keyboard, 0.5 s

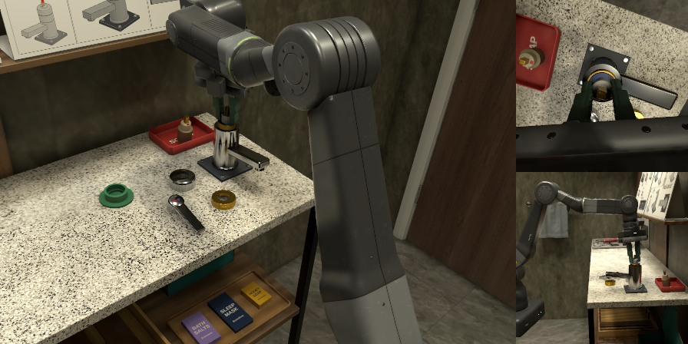R -25 519 972, 8 98 18, 90 0 -43, 22. Base. Camera 1471, 4 56 83, 100 -8 0

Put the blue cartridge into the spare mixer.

> f1 z24
